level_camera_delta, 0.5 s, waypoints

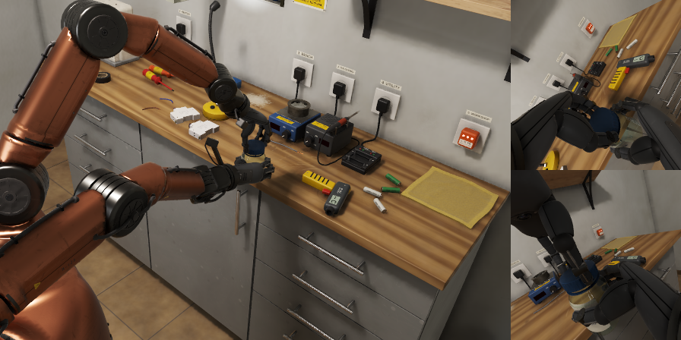R 42 698 1057, 11 28 95, 99 0 -11, 56, tips 13 3 104, 18 70 106, 3 72 105, -11 71 102. L 40 650 1056, -1 100 1, -81 0 -58, 45, tips 19 -11 104, 17 -69 105, 3 -69 105, -11 -62 102. Camera 1668, 4 57 82, 100 -6 0

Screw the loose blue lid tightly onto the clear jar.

R501499500500500500485t502534495i499483498m500491499r500494500 L496501503498564499486t497467490i500520496m501511498r501504499
